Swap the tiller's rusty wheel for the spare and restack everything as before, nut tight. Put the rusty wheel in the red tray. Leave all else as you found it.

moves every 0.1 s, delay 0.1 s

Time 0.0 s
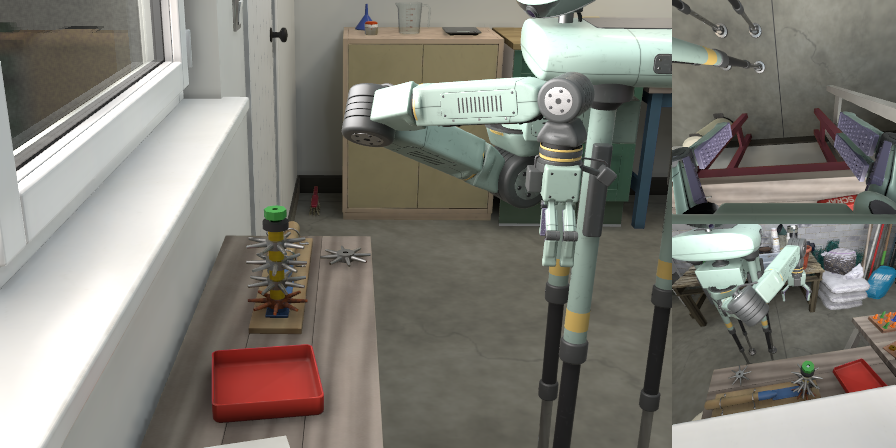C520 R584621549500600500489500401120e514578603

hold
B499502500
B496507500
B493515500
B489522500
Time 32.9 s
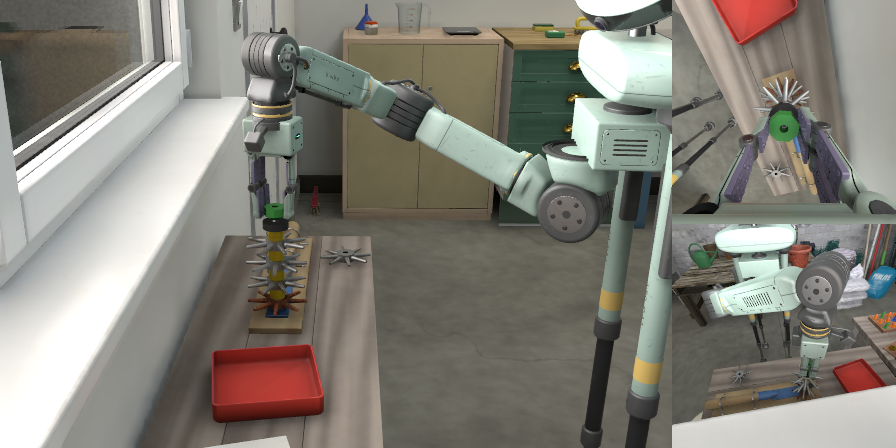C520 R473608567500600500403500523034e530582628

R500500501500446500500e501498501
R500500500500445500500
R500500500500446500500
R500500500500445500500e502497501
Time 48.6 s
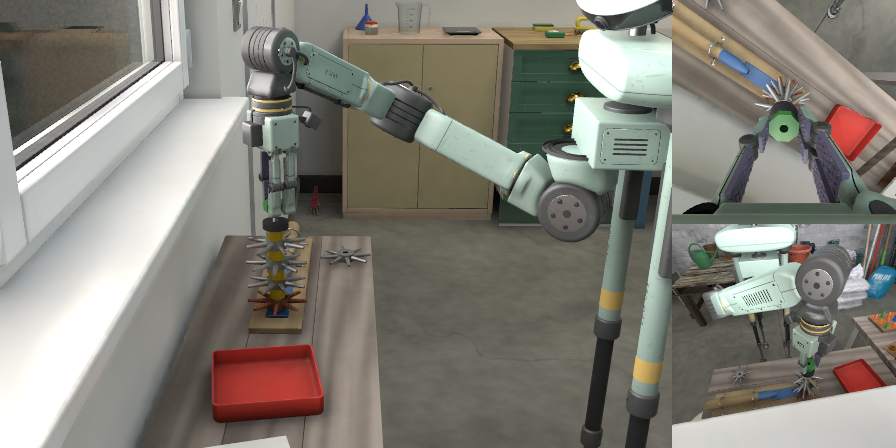C520 R473605567500600500553500415034e530582627

R502488494500514500500
R503489487500527500500
R504495480500539500500
R505503477500547500500
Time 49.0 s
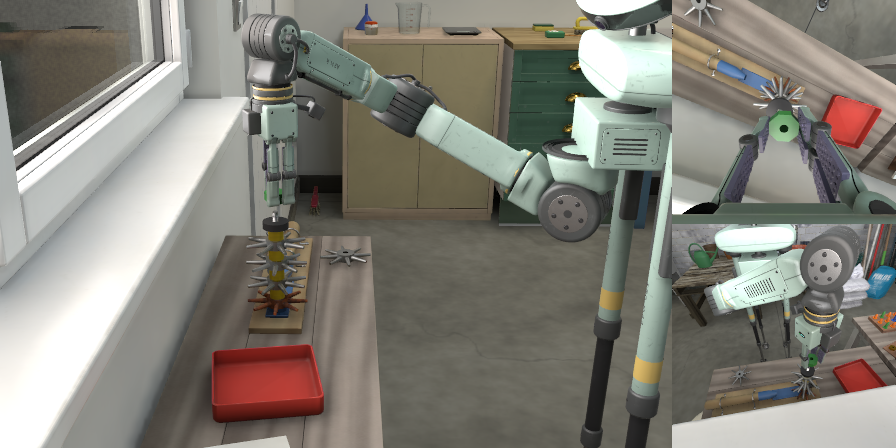C520 R474600564500600500534500406034e530578623

R506510476500549500500e502491491
R507516476500551500500
R506524477499551500500
R506532477499550500500
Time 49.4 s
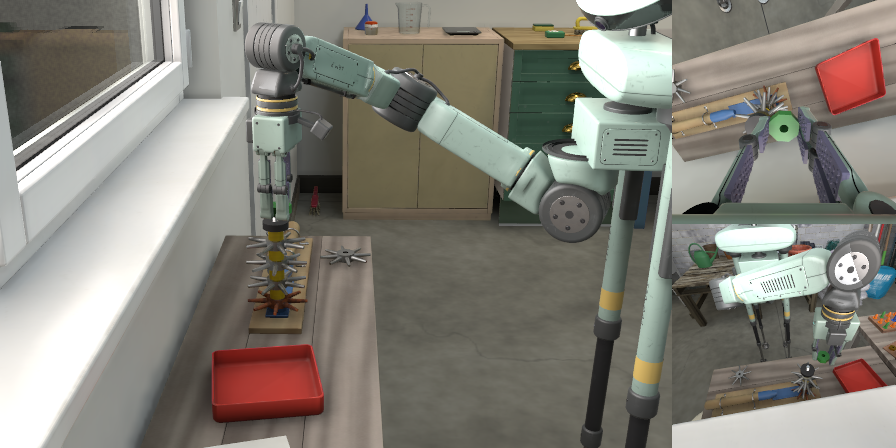C520 R476604554500600501462501407034e530574619

R505540479500545500500
R505545482500539500500e492515500
R504548486499531500500e489524503
R502551489499524500500e490525504
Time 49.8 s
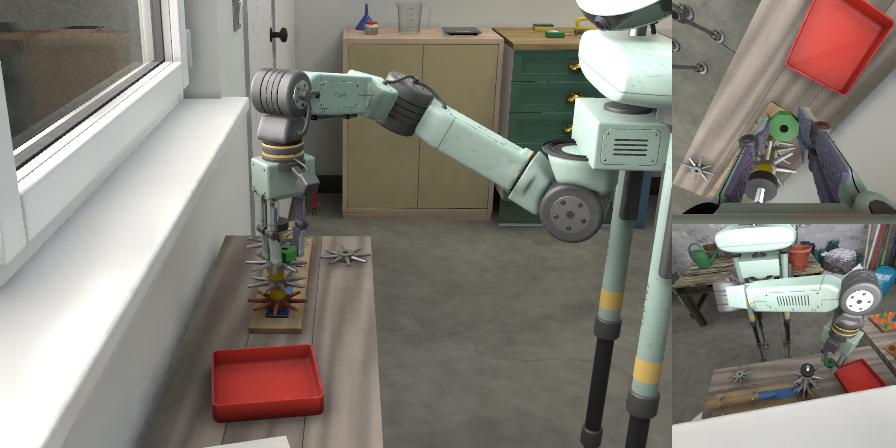C520 R479620545500600501413500451034e528578618

R501551493500516500500
R502549495500510500500
R501540497499506500500
R500530499
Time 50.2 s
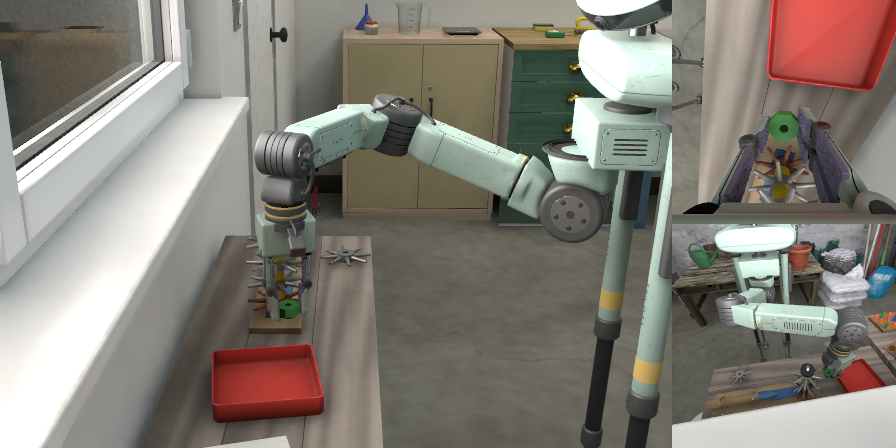C520 R479643541500600501403501476034e524588619

R500519500
R500513500
R500507501
R500503500
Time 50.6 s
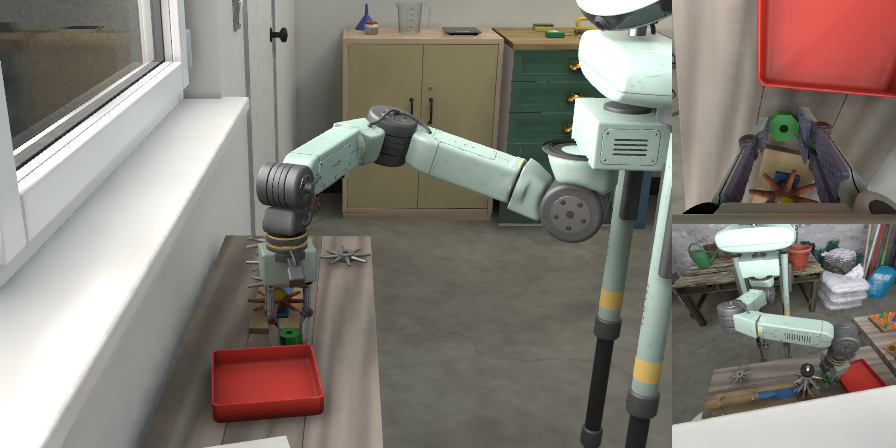C520 R479653541500600500402500478034e523592620

R500501500
hold
hold
hold
R500500500500500500510
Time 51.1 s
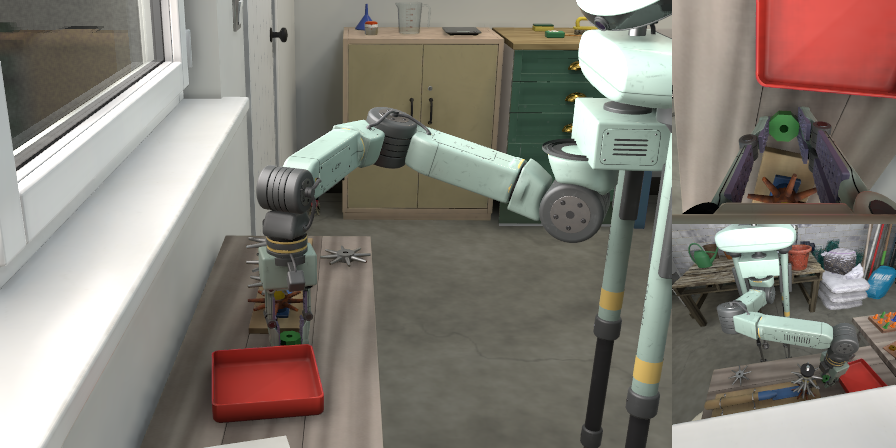C520 R479654541500600500402500478034e523593620

hold
hold
hold
R500495500
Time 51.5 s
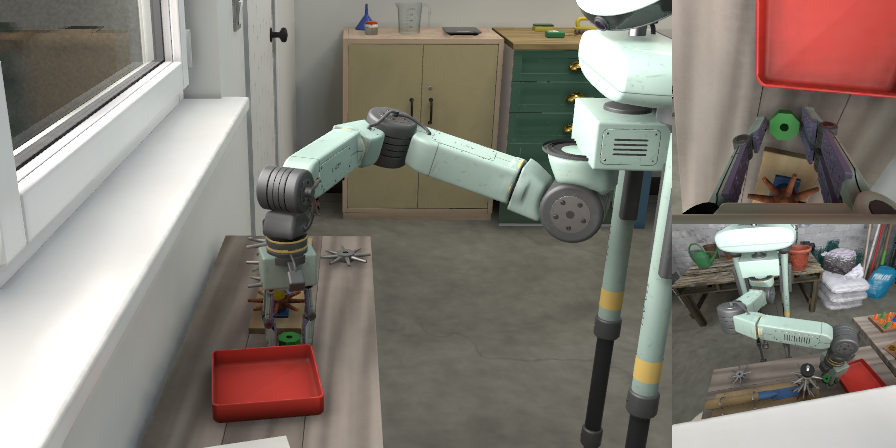C520 R479654541500600500402500478044e523593620

R500486500
R500474501
R500463502
R499455504500500500510
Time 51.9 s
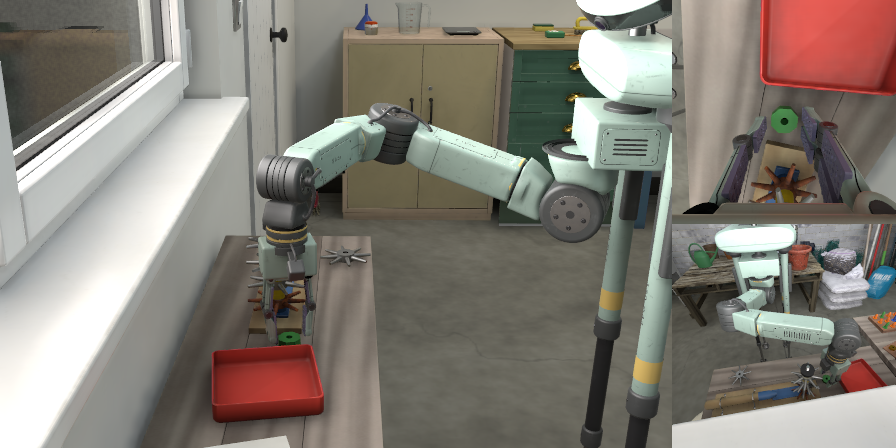C520 R480648541500600500402500478044e524590620

R498452506
R497453510
R496455515501500500500
R495456521
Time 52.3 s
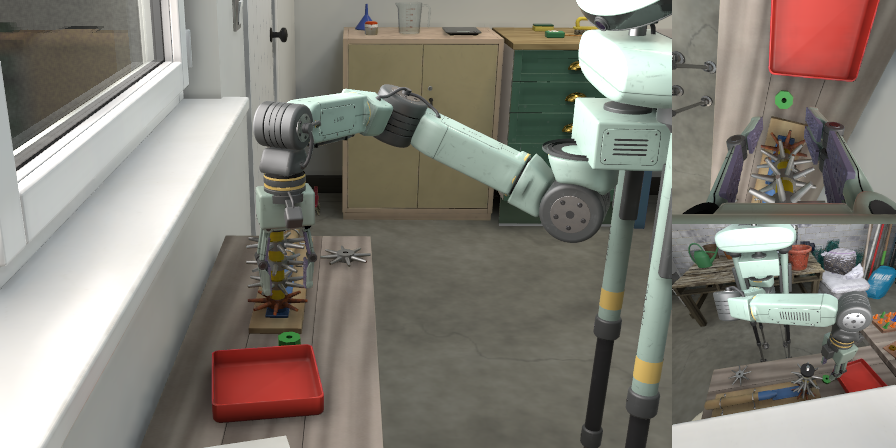C520 R479630543500600499402500478054e527581619

R494459527
R492466533
R491477536
R491488533
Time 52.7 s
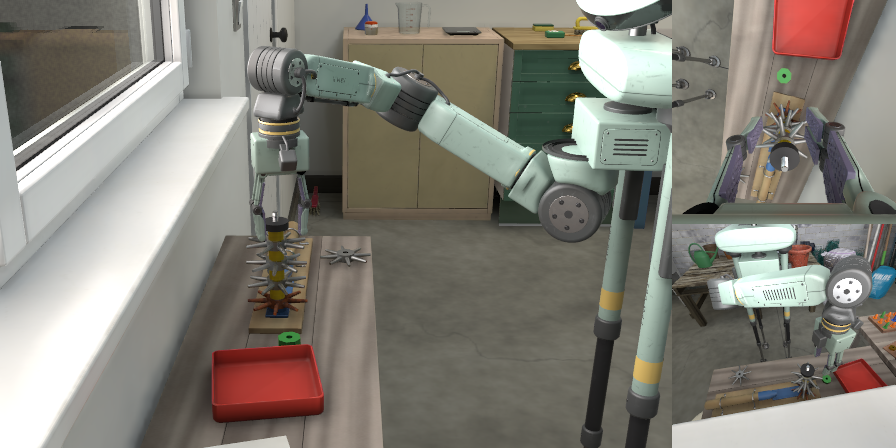C520 R476610555500600500402500478054e531574622

R493500526
R496508516
R498512507
R499512501
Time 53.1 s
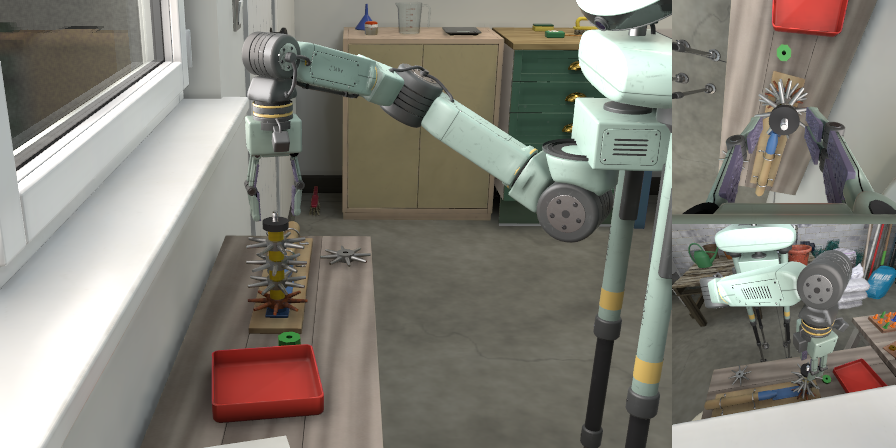C520 R473608567500600500402500478054e534575628

R500510499
R500507500
R500505500
hold
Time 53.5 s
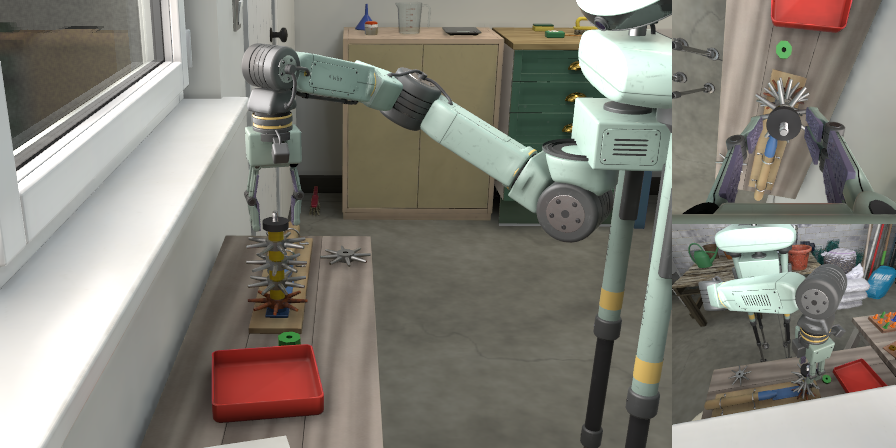C520 R473612567500600500402500478054e534576629

R500501500
hold
hold
R500500500500500500481
hold
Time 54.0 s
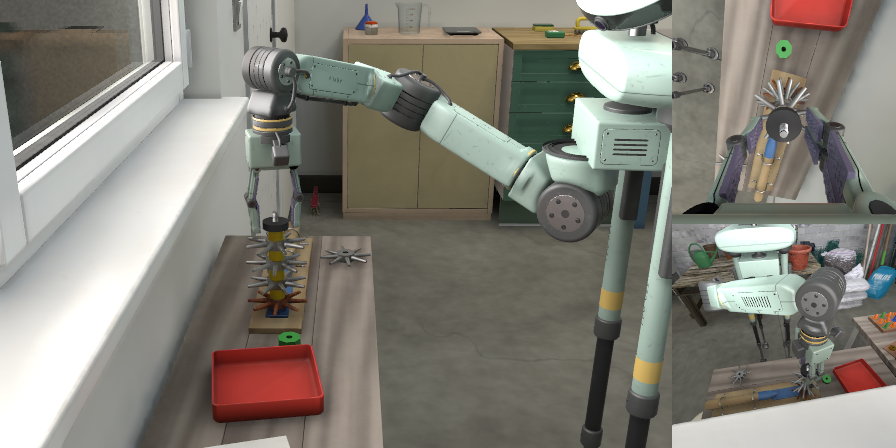C520 R473613567500600500402500478054e533577629

hold
hold
hold
hold
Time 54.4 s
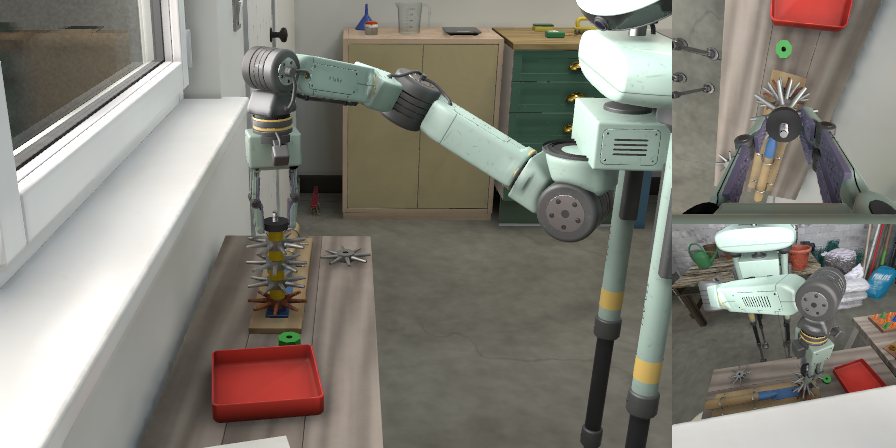C520 R473613567500600500402500478041e533577629

R500500500500500500493
R500500500500500500504
R500496500
R500489500
R500481500
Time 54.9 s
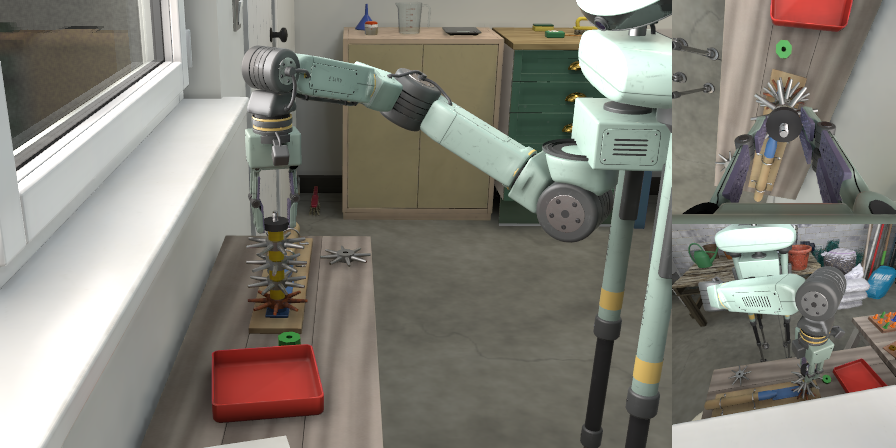C520 R473613567500600500402500478041e534577629

R500475500
R501477496
R503484490
R505497481
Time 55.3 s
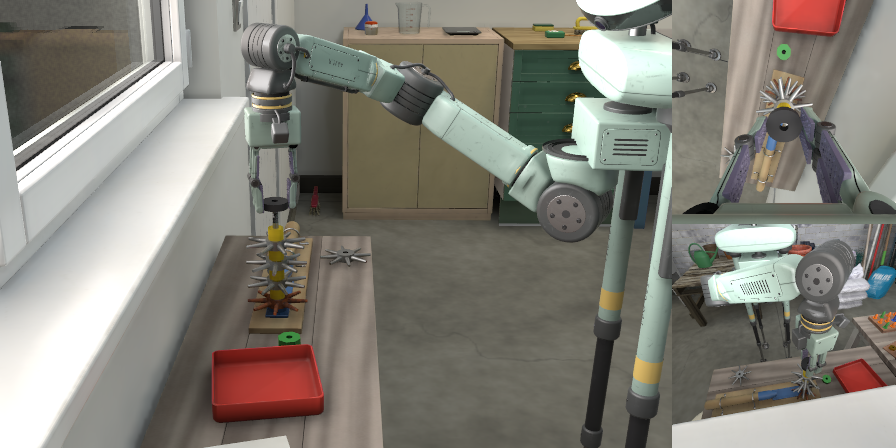C520 R473603566500600500402500478041e534573626

R507509471
R508522466
R509532466
R508538471
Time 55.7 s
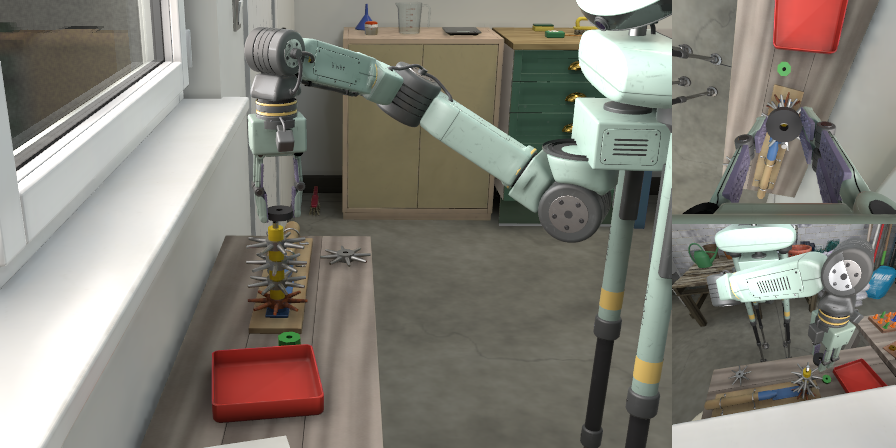C520 R476607555500600501402500478041e531573620

R506542476
R504545481
R503548486
R503546490
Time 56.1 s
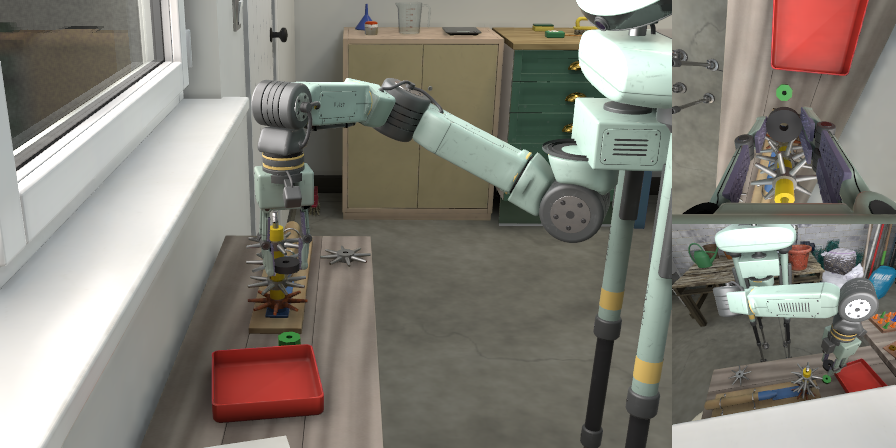C520 R479622545500600501402500478041e527580618

R502541494
R501534497
R500526499
R500517500
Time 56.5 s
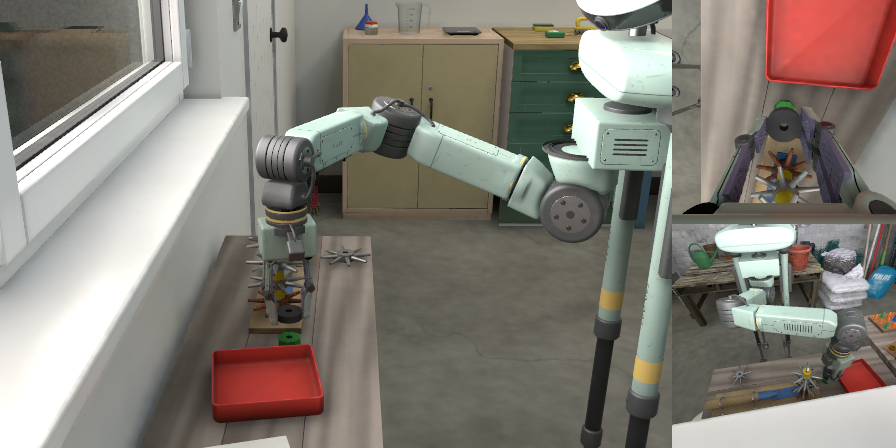C520 R480643541500600500402500478041e524588619

R500512500
R500508500
R500505500
R500503500
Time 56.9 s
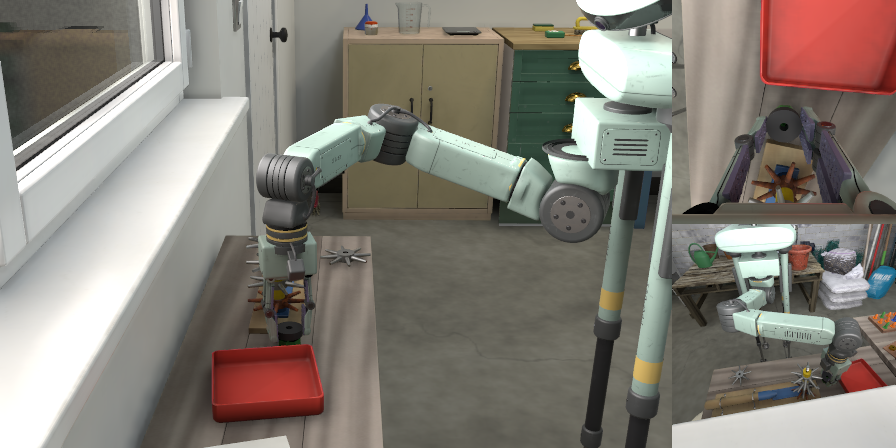C520 R479649541500600500402500478041e523591620

hold
hold
hold
R500500500500500500513
hold
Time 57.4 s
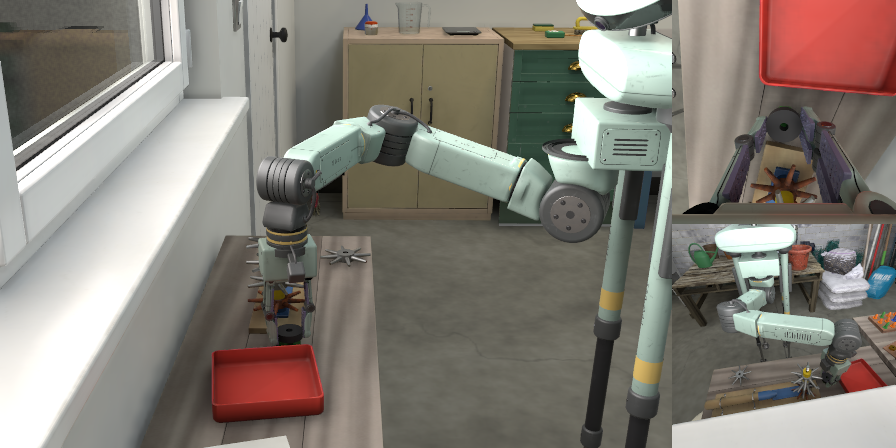C520 R479650541500600500402500478041e523592620

hold
hold
hold
hold
